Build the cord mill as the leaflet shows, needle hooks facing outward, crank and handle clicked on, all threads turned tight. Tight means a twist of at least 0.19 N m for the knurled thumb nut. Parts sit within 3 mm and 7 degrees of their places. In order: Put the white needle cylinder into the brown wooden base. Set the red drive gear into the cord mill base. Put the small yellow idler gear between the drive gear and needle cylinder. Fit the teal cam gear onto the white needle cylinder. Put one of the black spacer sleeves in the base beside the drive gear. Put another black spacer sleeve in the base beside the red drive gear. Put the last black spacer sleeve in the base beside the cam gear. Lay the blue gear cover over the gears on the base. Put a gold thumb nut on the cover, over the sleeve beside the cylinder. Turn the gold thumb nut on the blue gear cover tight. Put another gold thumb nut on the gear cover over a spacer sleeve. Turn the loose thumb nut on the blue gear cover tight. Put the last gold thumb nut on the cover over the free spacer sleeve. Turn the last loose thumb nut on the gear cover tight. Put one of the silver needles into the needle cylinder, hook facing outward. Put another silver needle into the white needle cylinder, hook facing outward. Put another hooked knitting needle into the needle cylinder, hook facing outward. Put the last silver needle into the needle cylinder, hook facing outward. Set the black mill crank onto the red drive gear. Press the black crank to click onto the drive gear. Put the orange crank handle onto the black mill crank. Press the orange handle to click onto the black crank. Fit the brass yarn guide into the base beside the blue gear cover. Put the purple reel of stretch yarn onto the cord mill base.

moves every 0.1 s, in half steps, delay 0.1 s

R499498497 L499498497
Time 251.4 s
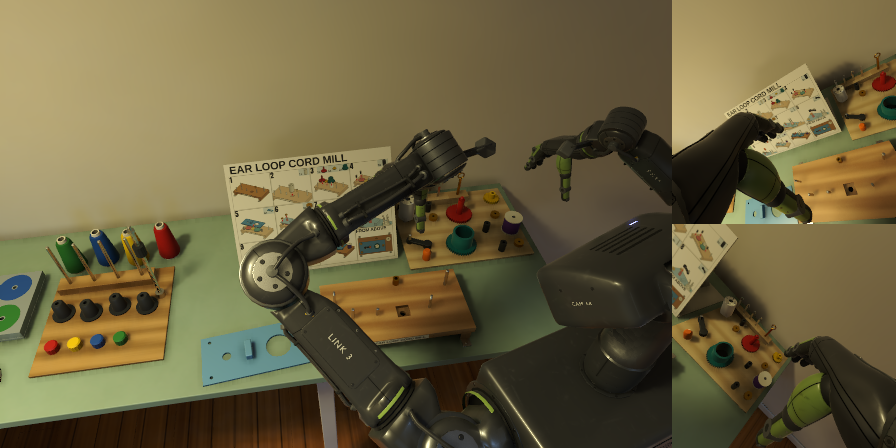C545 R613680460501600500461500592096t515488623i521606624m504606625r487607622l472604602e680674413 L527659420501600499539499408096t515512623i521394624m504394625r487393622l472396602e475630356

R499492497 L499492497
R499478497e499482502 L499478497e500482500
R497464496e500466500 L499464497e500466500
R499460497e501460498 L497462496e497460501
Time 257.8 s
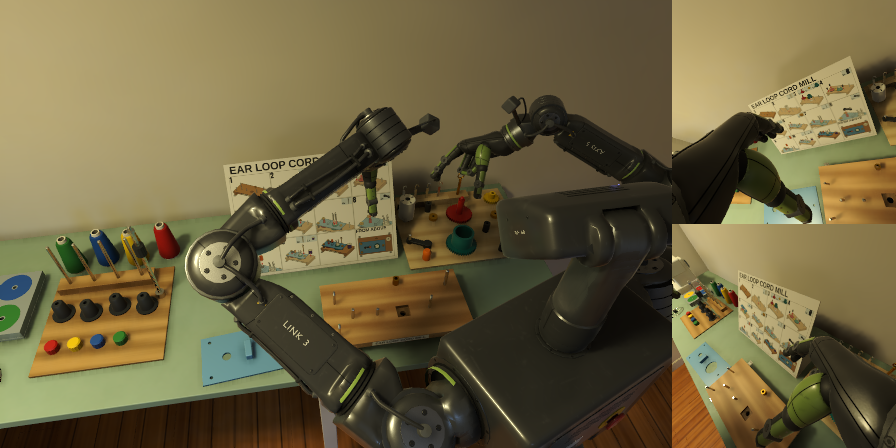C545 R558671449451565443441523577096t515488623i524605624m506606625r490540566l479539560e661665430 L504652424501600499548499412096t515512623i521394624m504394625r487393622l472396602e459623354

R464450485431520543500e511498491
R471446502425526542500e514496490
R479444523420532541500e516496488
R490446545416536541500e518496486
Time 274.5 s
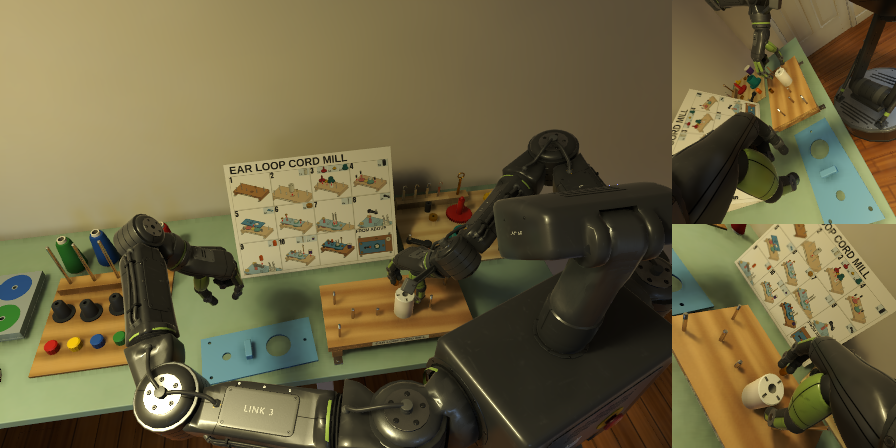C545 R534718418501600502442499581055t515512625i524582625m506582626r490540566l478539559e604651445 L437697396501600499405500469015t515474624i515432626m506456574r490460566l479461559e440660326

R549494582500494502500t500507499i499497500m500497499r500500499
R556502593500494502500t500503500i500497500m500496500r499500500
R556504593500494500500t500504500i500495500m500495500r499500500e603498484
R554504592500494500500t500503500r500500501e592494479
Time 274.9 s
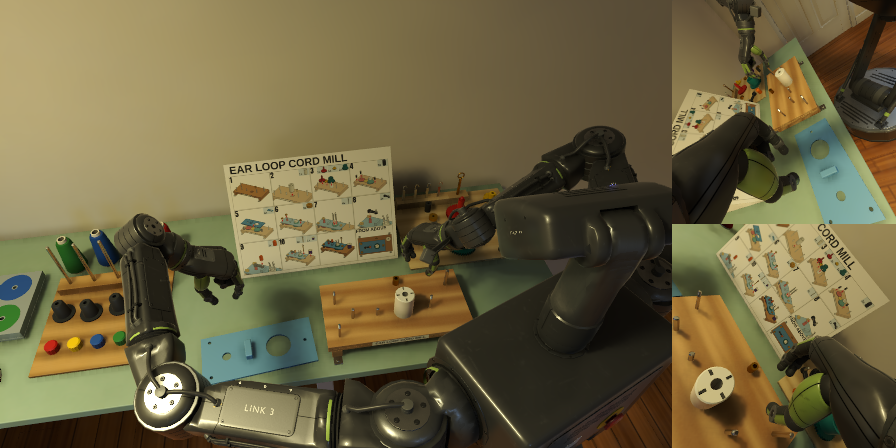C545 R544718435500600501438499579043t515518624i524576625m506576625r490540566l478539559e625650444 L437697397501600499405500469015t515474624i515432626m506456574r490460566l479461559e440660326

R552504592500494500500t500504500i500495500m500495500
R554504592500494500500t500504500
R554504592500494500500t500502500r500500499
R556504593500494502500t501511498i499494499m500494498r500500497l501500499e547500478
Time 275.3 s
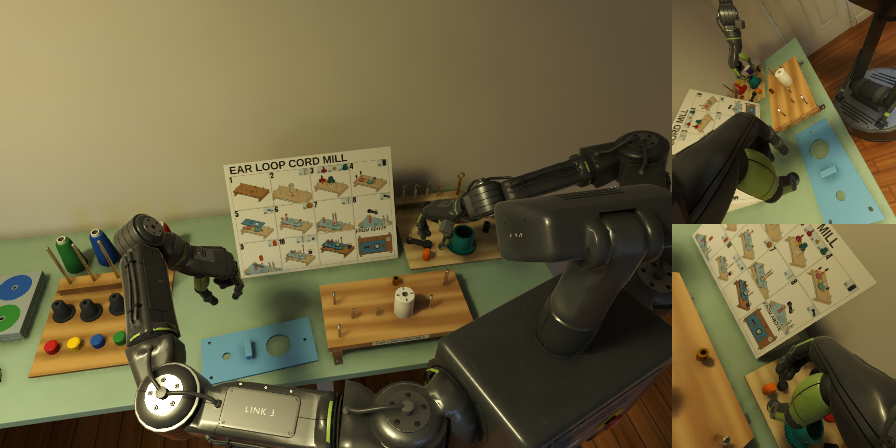C545 R554719456501600501435500576033t515522624i524571625m506570625r490540567l478539559e643649439 L437697396501600499405500469015t515474624i515432626m506456574r490460566l479461559e440661326

R554506590500492502500t500502500i500498500m500498500r500500499l501500500
R554504590500492500500i500501500m500501500r500500501
R554506590500494500500t499496501i500503501
R554502592502494500500r500500501
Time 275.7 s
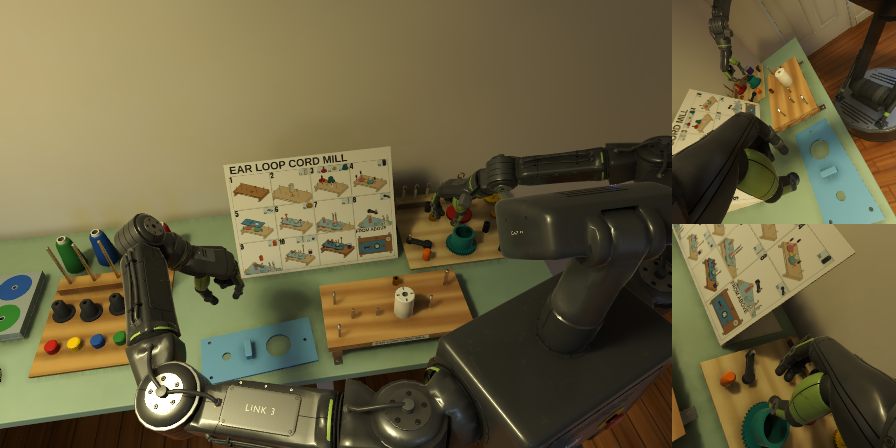C545 R566721476500600500431500572029t515525624i524569625m506569625r490540566l479539559e652650435 L437697397501600499405500469015t515474624i515432626m506456574r490460566l479461559e440660326

R552504590502494500500
R552506588500494500500
R551508586500494500500e484512510
R539516568502494500500e480512511
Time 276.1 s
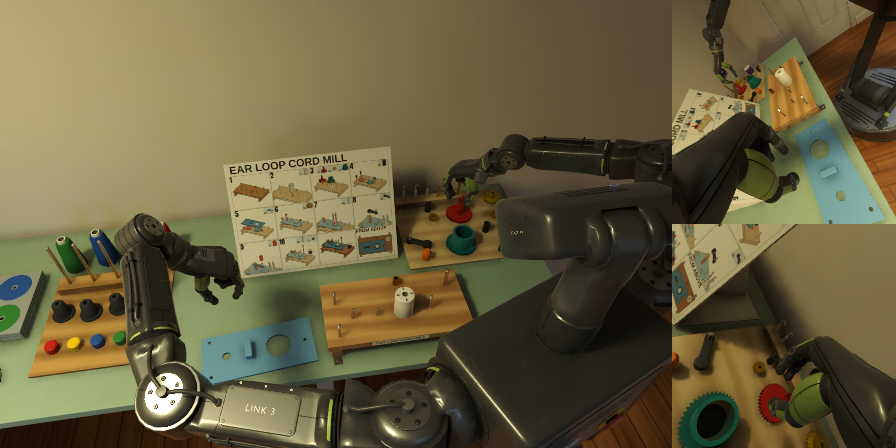C545 R577722495500600499428500569031t515524624i523570626m506570625r490540566l479539559e653651435 L437697397501600499405500469015t515474624i515432626m506456574r490460566l479461559e440660326

R526526546
R515520520
R505504505
R500498498500498500500
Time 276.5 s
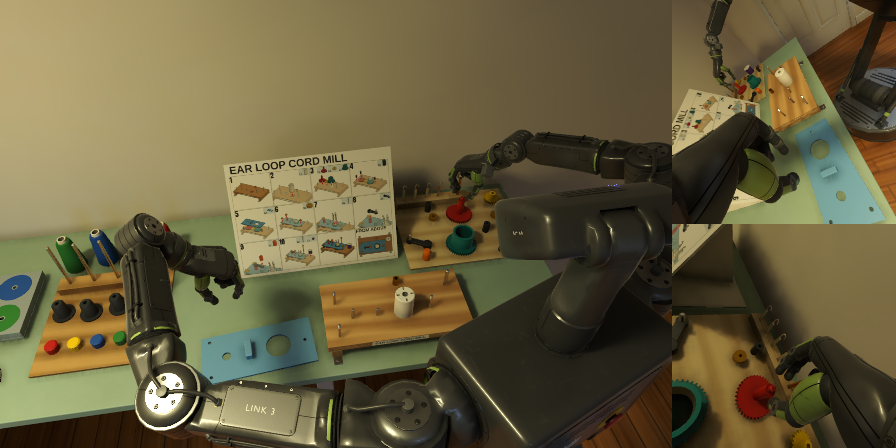C545 R582727504499600500426500568031t515524624i523570626m506570625r490540566l479539559e650654437 L437697397501600499405500469015t515474624i515432626m506456574r490460566l479461559e439660326

hold
hold
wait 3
R501496496
hold
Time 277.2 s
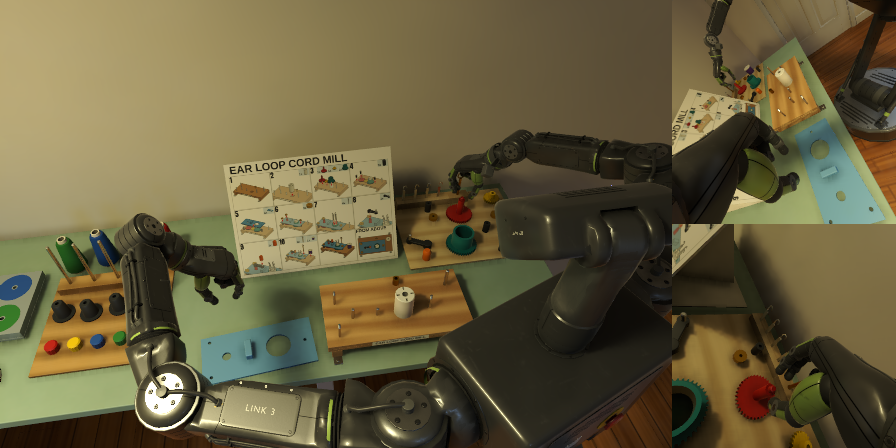C545 R582727504499600499426500567031t515524624i523570626m506570625r490540566l479539559e650655437 L437697397501600499405500469015t515474624i515432626m506456574r490460566l479461559e440660326

hold
R500498498
hold
R500504498
R498518498500500498500
R498530498
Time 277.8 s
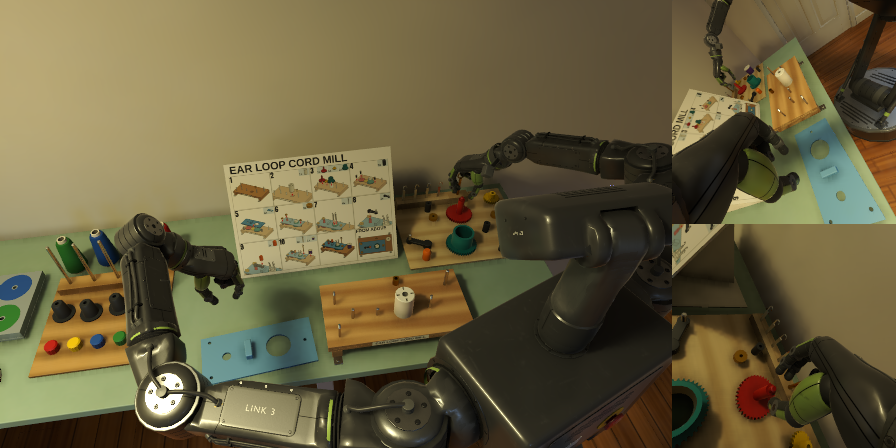C545 R582727504499600499426500567031t515524624i523570626m506570625r490540566l479539559e650655437 L437697397501600499405500469015t515474624i515432626m506456574r490460566l479461559e440660326

R500536498
R502534498t500505500i500493499m500495500
R500526498
R500516498t500505500i500494500
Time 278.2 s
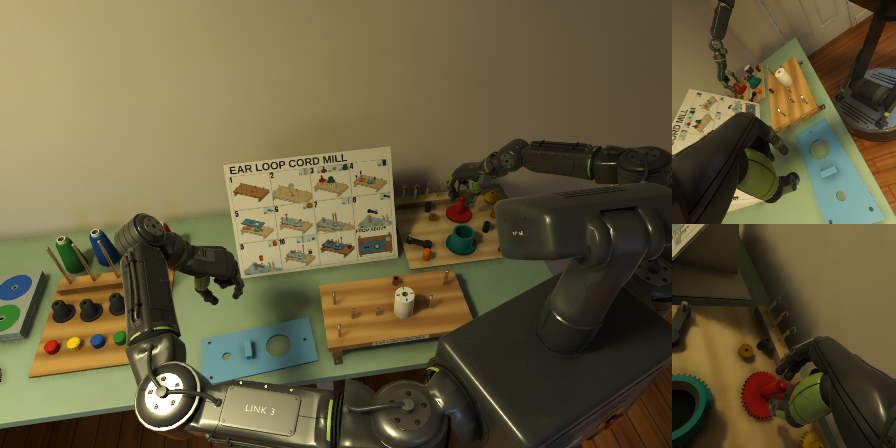C545 R582735504500600499426501567029t515525624i523569626m506569625r490540566l479539559e648658438 L437697397501600499405500469015t515474624i515432626m506456574r490460566l479461559e440660326

R500506498t500505500i500496500m500495500
Ri500496500m500495500
Rt500504500i500495500m500495500
Rt500504500i500495500m500495500
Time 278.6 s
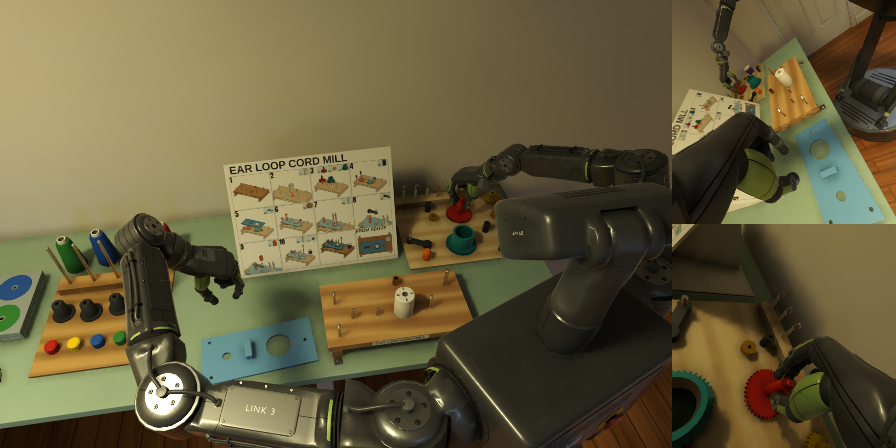C545 R582737504500600499426501567016t515531624i523562625m506562625r490540566l479539559e648659438 L437697397501600499405500469015t515474624i515432626m506456574r490460566l479461559e439660326

Rt500500499i500495500m500495500
Rt500504499i500498499m500499499
Rt501513496i499496498m500496497r500500497l500500498
Rt502521493i499494497m500494496
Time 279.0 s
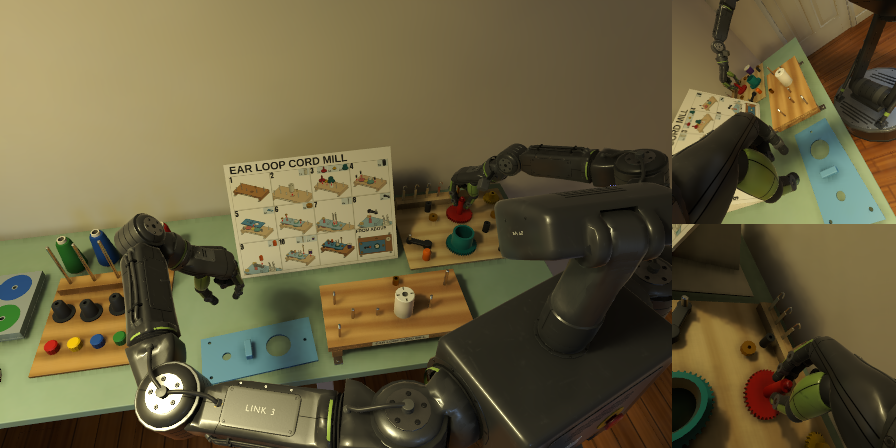C545 R582737504500600499426501567013t515531624i524558626m506559626r490540566l479539559e648659438 L437697397501600499405500469015t515474624i515432626m506456574r490460566l479461559e439660326

Rt502521493i498492497m499492496r500500497l500500497
Ri498490496m499491496r500500497
Rr500500497l501501498
Rr500500497l501501498
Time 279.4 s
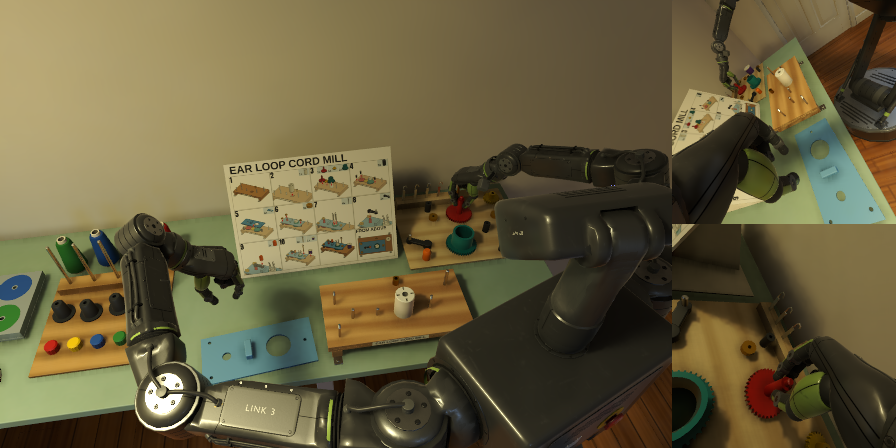C545 R582737504500600499426501567010t515535624i523559625m506559625r490540563l479540556e648659438 L437697397501600499405500469015t515474624i515432626m506456574r490460566l479461559e439660326

R500486498r500500497l500501498
R501464496
R492442487r500501497l500500498e509470495 Le499498504
R474428468500498500500e509460495
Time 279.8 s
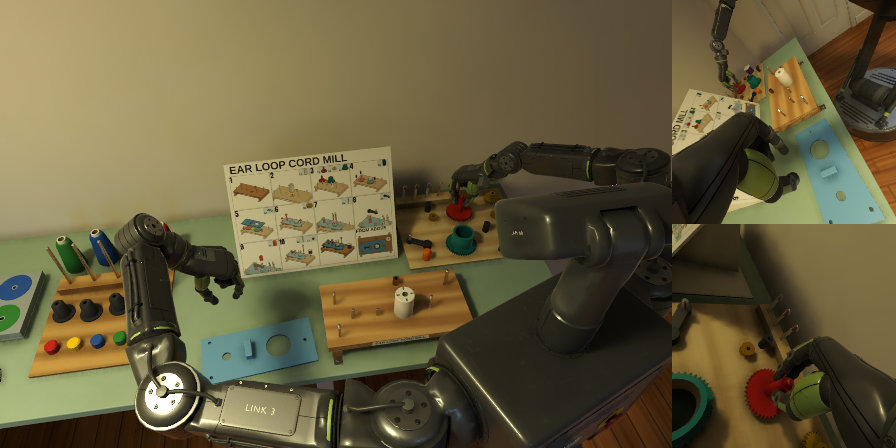C545 R582734504500600499426501567010t515534624i523559625m506559625r490540559l479541554e649658438 L437697397501600499405500469015t515474624i515432626m506456574r490460566l479461559e439660326

R457434448l500501498 Le501506504
R443454431500496500500
R434480422500496500500r499501499
R432486420500496500500
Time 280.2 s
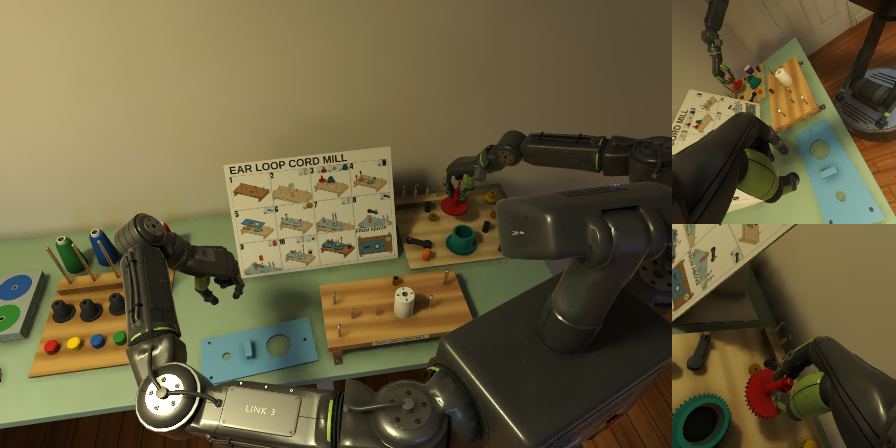C545 R573722494500600500425500566010t515534624i523559625m506559625r490541557l478541552e650650436 L437697397501600499405500469015t515474624i515432626m506456574r490460566l479461559e440661326

R433486418500496500500e474484511
R433486418500496500500r500501499l500500499e470482512
R433486418498496502500
R432486420498496502500
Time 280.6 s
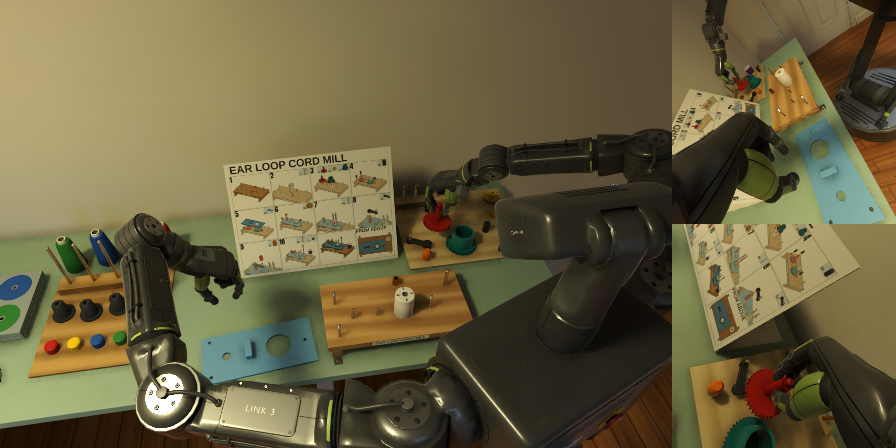C545 R559719477501600500423500563010t515534624i523559625m506559625r490542556l478542551e646647438 L437697397501600499405500469015t515474624i515432626m506456574r490460566l479461559e440661326

R432488420500494500500 L502498498
R432488420500494500500e445490517
R432486420e441488516
R435486418500496500500e433490515
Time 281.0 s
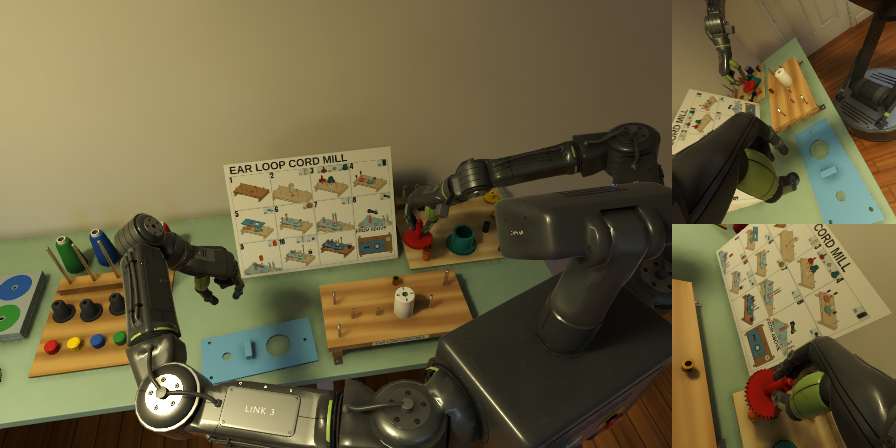C545 R544717460500600500420500561010t515534624i523558625m506559625r490542556l478542551e637645441 L437697397501600499405500469015t515474624i515432626m506456574r490460566l479461559e440661326

R435486418500496500500e428490512
R434488420498496502500e424494510
R434488420498496502500e417492504
R434486420500494500500
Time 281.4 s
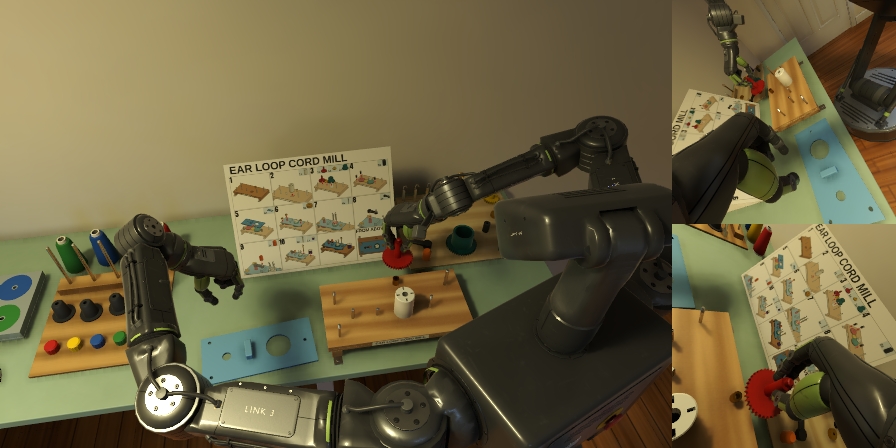C545 R529714443500600500419500558009t515534624i523558625m506559625r490542556l478542551e621643444 L437697397501600499405500469015t515474624i515432626m506456574r490460566l479461559e440661326

R435486418
R435486418500496502500
R436490422500496502500
R440496427500496500500e412498480
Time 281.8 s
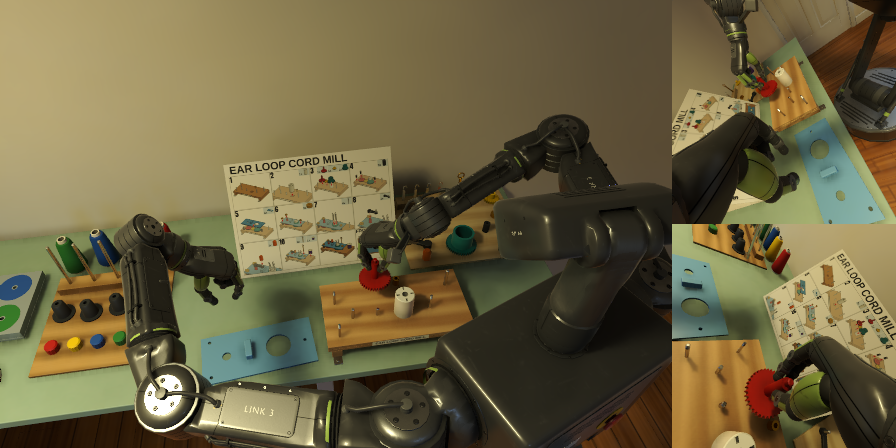C545 R514712425500600500417500556009t515534624i523558625m506559625r490542556l478542551e602642443 L437697396501600499405500469015t515474624i515432626m506456574r490460566l479461559e440661326

R452506439500496500500e426500480
R471520460
R487522480
R499512494
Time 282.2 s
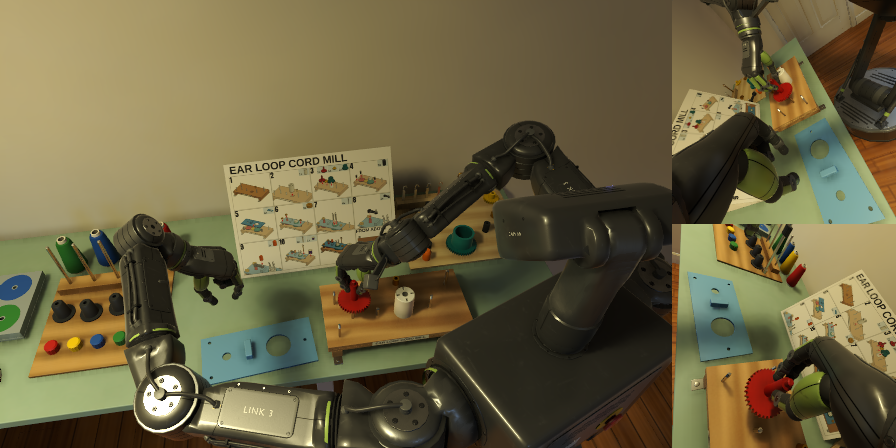C545 R503713413500600500416500554009t515534624i523558625m506559625r490542556l478542551e587643439 L437697396501600499405500469015t515474624i515432626m506456574r490460566l479461559e440661326

hold
hold
R502498498
hold
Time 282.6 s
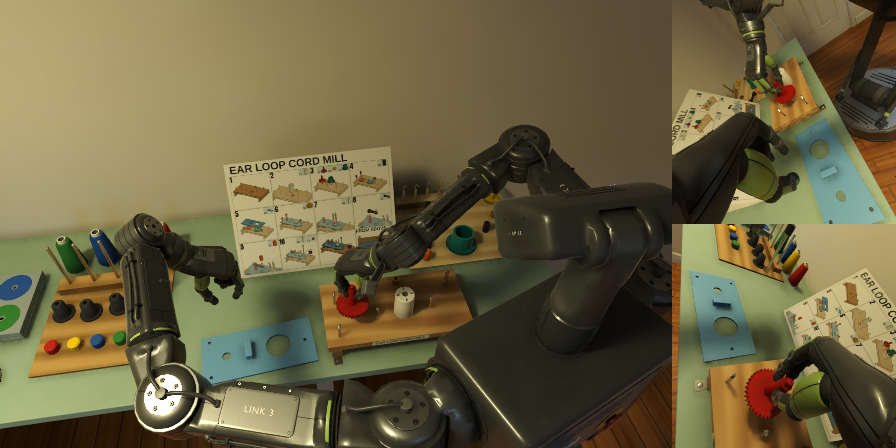C545 R503715412500600500416500554009t515534624i523558625m506559625r490542556l478542551e586644439 L437697397501600499405500469015t515474624i515432626m506456574r490460566l479461559e440661326

hold
R504498501
hold
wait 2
R504504499
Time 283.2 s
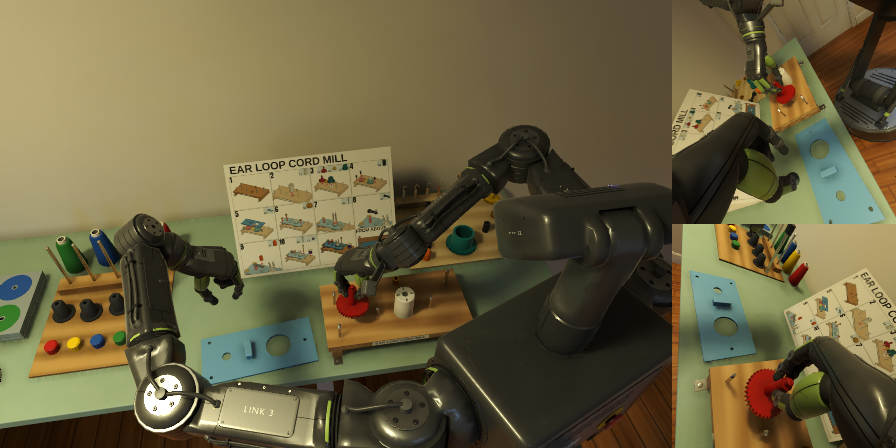C545 R503715412500600500416500554009t515534624i523558625m506559625r490542556l478542551e586644439 L437697397501600499405500469015t515474624i515432626m506456574r490460566l479461559e440661326

R504510499500500502500
R504514499
R504514499
R504510499
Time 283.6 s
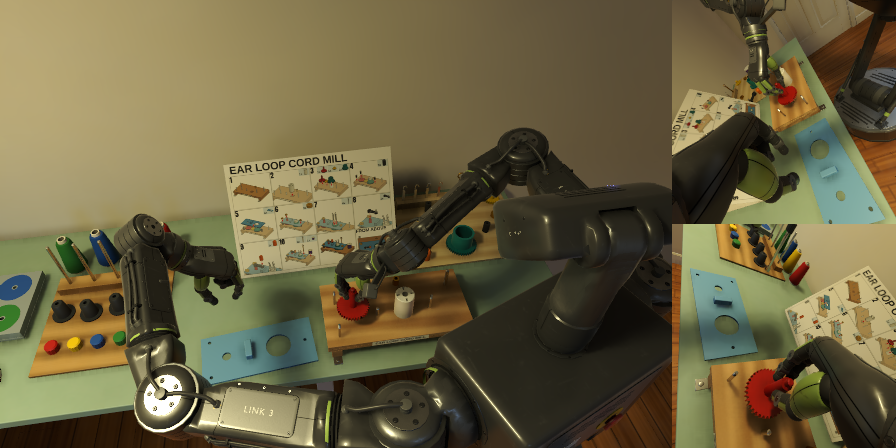C545 R503718412500600500415500553009t515534624i523558625m506559625r490542556l478542551e586646440 L437697397501600499405500469015t515474624i515432626m506456574r490460566l479461559e440661326

R502510498
R502514498
R502520498
R502522498
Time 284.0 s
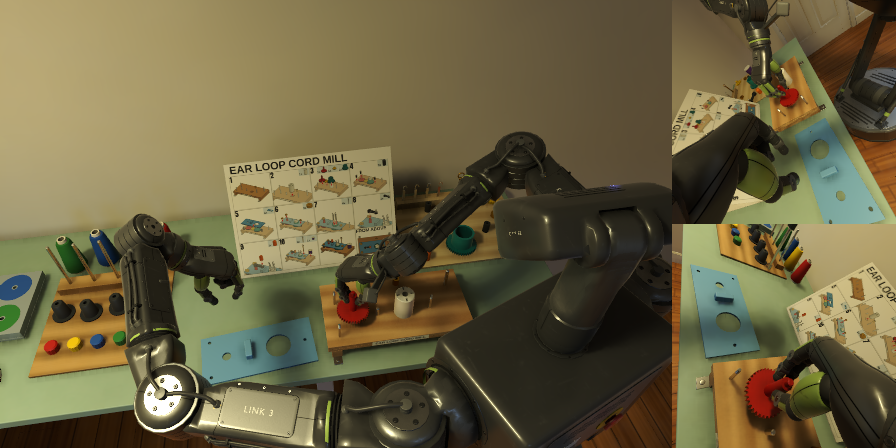C545 R503721412499600500416500554009t515534624i523558625m506559625r490542556l478542551e586648440 L437697397501600499405500469015t515474624i515432626m506456574r490460566l479461559e440661326

R502522500
R504524499e496512499
R504520499
R502512500502500500500
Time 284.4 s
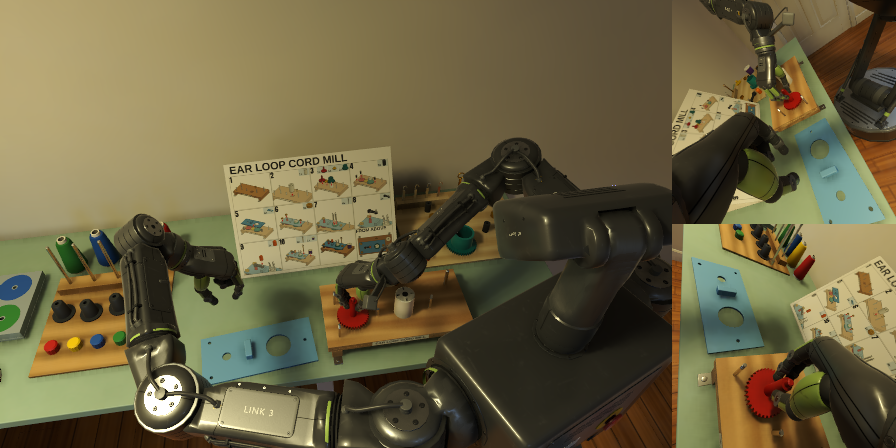C545 R503727411499600500415500553009t515535624i523559625m506559625r490542556l478542551e585652440 L437697397501600499405500469015t515474624i515432626m506456574r490460566l479461559e440661326

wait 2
R504500499
Rt502514495i499492497m500493497
Rt500505499i500497499m500498499
Rt500499500i500501500m500501500
Rt500497500i499503500m500503500
Rt500495500i500505500m500505500
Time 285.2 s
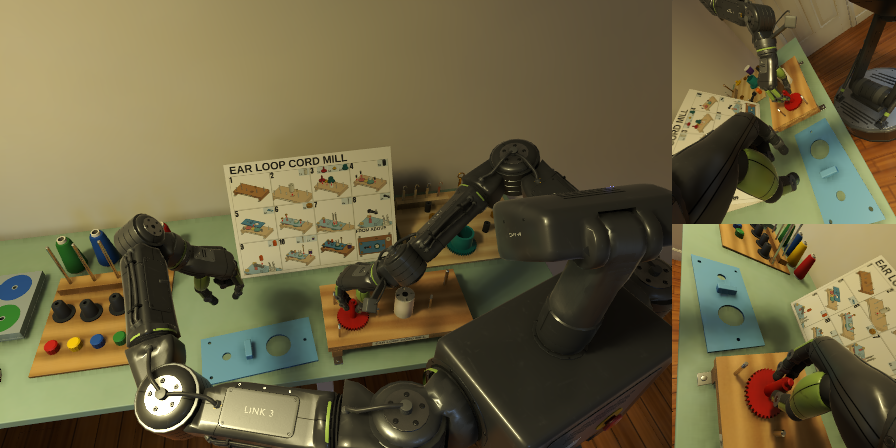C545 R503728412499600500415499553011t515534624i524559625m506560625r490542556l478542551e584653440 L437697397501600499405500469015t515474624i515432626m506456574r490460566l479461559e440661326

Rt500493500i500507500m500507500r500500503l501498504
Ri500507500r500499504l500499503
Rt500497500i500504500r500498507l501498506
Ri500501500r500500504
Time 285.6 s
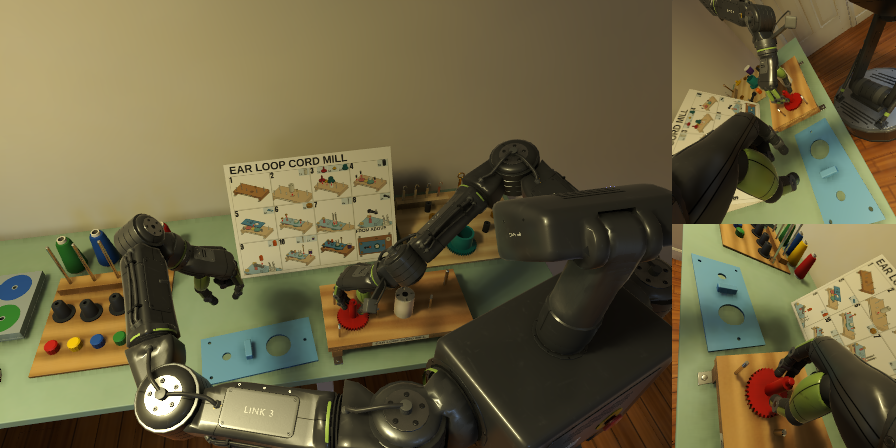C545 R503728412499600500415499553025t515527624i524566625m506567625r490542558l478540553e584653440 L437697397501600499405500469015t515474624i515432626m506456574r490460566l479461559e440661326

Rr500500504l500500503
Rm500499500r500500502l500500502
Rr500500502l500500502
Rr500500502
R502496500
R502482500r500499501l501500501
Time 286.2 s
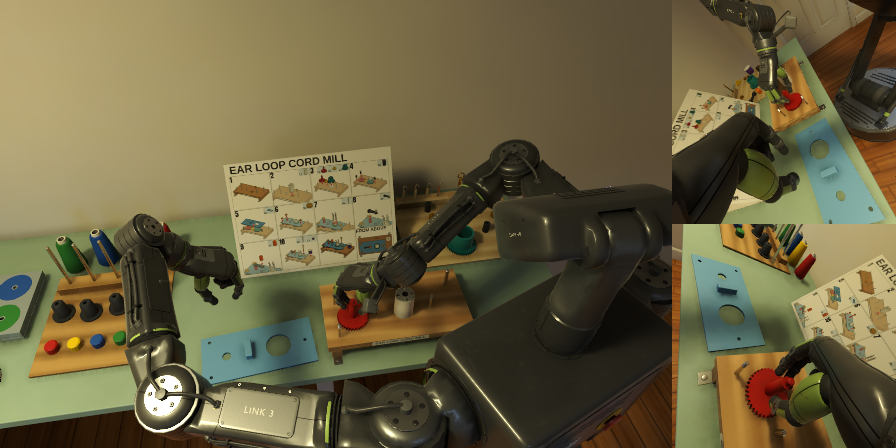C545 R503728412499600500415499553026t515526624i524568625m506567625r490541565l478539559e584653440 L437697397501600499405500469015t515474624i515432626m506456574r490460566l479461559e440661326

R502466500r500499501
R502456498
R506456501
R518462513500502500500e522472505
